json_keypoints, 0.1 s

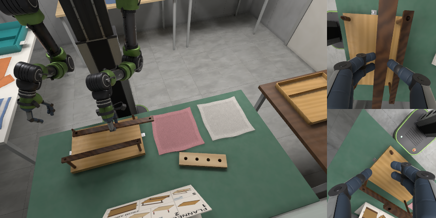R 373 -293 1067, 0 0 -100, -72 69 0, 36, tips 0 -27 146, 12 26 147, -12 26 146. L 492 18 1030, 0 0 -100, 100 -4 0, 21, tips 0 19 145, 12 -19 147, -12 -19 147. Base. Camera 1007 162 1773, -58 12 -80, 26 97 -4
{"right": {"points": [372.7, -292.7, 1186.6, 393.2, -312.5, 1066.6, 352.6, -273.4, 1066.5], "thumb": [0.0, -27.4, 145.8], "index": [11.5, 26.1, 146.5], "middle": [-11.5, 26.0, 146.4]}, "left": {"points": [492.5, 18.3, 1150.2, 512.7, 17.6, 1030.2, 472.0, 19.3, 1030.2], "thumb": [0.0, 19.3, 145.1], "index": [11.5, -18.5, 146.9], "middle": [-11.5, -18.7, 146.5]}, "base": [0.0, 0.0, 0.000]}

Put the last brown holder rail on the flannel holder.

{"right": {"points": [373.0, -292.1, 1186.6, 393.5, -312.0, 1066.7, 352.8, -272.8, 1066.5], "thumb": [0.0, -27.4, 145.9], "index": [11.5, 26.8, 146.4], "middle": [-11.5, 25.7, 146.4]}, "left": {"points": [480.0, 9.0, 1140.2, 492.8, 8.5, 1020.2, 466.6, 9.5, 1020.2], "thumb": [0.0, 7.4, 140.8], "index": [11.5, -7.6, 143.2], "middle": [-11.5, -8.8, 143.2]}, "base": [0.3, 0.4, 0.000]}
